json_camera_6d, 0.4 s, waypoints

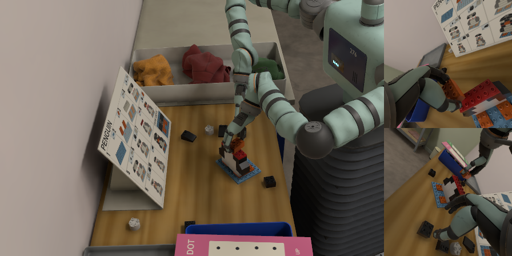R 174 -42 1563, 7 76 64, -31 63 -72, 51, tips 13 9 105, 20 72 106, 5 72 105. L 134 51 1382, 7 76 64, 73 -48 49, 42, tips 13 -11 105, 20 -66 105, 5 -66 105. Base. Camera 1083, -7 -76 -65
{"right": {"position": [0.174, -0.042, 1.563], "rotation": [0.950, 0.149, -0.276, -0.306, 0.627, -0.716], "gripper": 0.051, "thumb": [0.013, 0.009, 0.105], "index": [0.020, 0.072, 0.106], "middle": [0.005, 0.072, 0.105]}, "left": {"position": [0.134, 0.051, 1.382], "rotation": [-0.682, -0.434, 0.589, 0.728, -0.478, 0.491], "gripper": 0.042, "thumb": [0.013, -0.011, 0.105], "index": [0.020, -0.066, 0.105], "middle": [0.005, -0.066, 0.105]}, "base": [0.000, 0.000, 0.000]}

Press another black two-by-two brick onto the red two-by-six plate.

{"right": {"position": [0.178, -0.013, 1.597], "rotation": [0.989, 0.031, -0.143, -0.129, 0.649, -0.750], "gripper": 0.054, "thumb": [0.013, 0.006, 0.105], "index": [0.020, 0.073, 0.106], "middle": [0.005, 0.073, 0.105]}, "left": {"position": [0.162, 0.028, 1.427], "rotation": [-0.554, -0.508, 0.660, 0.830, -0.403, 0.386], "gripper": 0.027, "thumb": [0.015, -0.037, 0.099], "index": [0.019, -0.053, 0.103], "middle": [0.005, -0.053, 0.102]}, "base": [0.000, 0.000, 0.000]}
